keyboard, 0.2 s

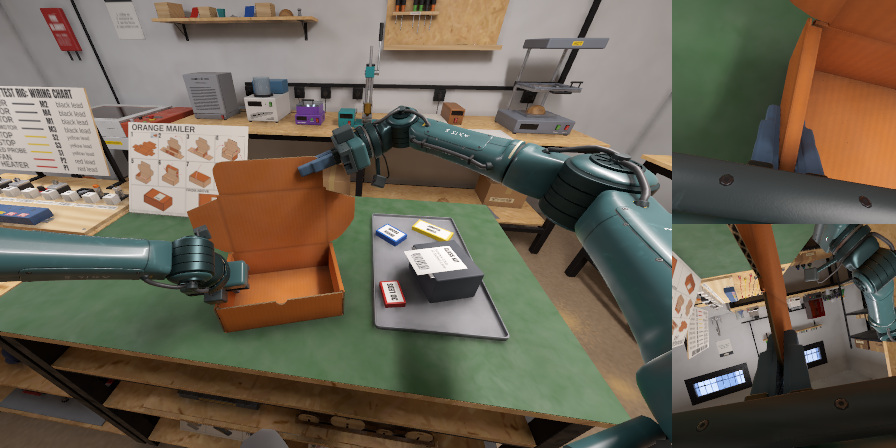R -63 200 476, -93 34 -17, 17 -2 -99, 3. L -236 445 379, -9 87 49, 99 0 17, 9. Base. Camera 470, 0 58 82, 100 0 0

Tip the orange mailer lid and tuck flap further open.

R> x2 L> x9
